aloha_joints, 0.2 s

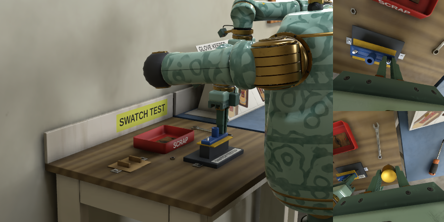R joints 122 64 -105 121 -113 110 -160, 406 -287 1061, 1 1 -100, 0 -100 -1, 37. L joints 89 1 -92 101 115 -109 -39, 353 -71 937, 1 0 -100, 8 -100 0, 12. Torso joints 322. Base. Camera -387 1345 1387, 54 -81 -24, -83 -56 1
[1.547, 0.014, -1.607, 1.771, 2.015, -1.909, -0.684, 0.11, 2.122, 1.119, -1.829, 2.114, -1.974, 1.914, -2.786, 0.34, 0.322, 0.000, 0.000, 0.000]

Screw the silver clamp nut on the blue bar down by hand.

[1.478, 0.012, -1.553, 1.775, 2.012, -2.010, -1.100, 0.00, 2.123, 1.119, -1.829, 2.117, -1.974, 1.915, -2.784, 0.29, 0.323, 0.000, 0.000, 0.000]
